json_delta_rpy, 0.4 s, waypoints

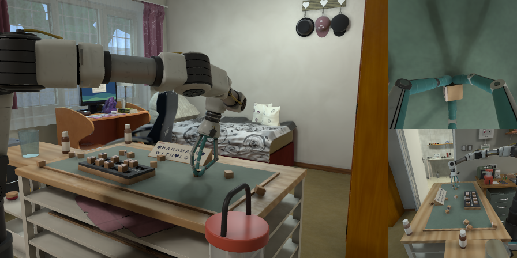R 638 -258 28, -16 20 -97, -11 97 22, 20, tips 0 -7 200, 6 3 200, -31 18 202. Base. Camera -362 -863 398, 84 52 -17, 53 -85 0

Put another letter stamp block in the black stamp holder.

{"arm": {"position": {"x": -5.5, "y": -2.4, "z": 19.4}, "rotation": {"roll": 0.0, "pitch": -0.4, "yaw": -3.5}, "grip": 0.03, "thumb": {"thumb_x": 0.0, "thumb_y": 2.0, "thumb_z": 0.0}, "index": {"index_x": -3.1, "index_y": -0.2, "index_z": -1.2}, "middle": {"middle_x": 3.1, "middle_y": -1.6, "middle_z": -0.3}}}
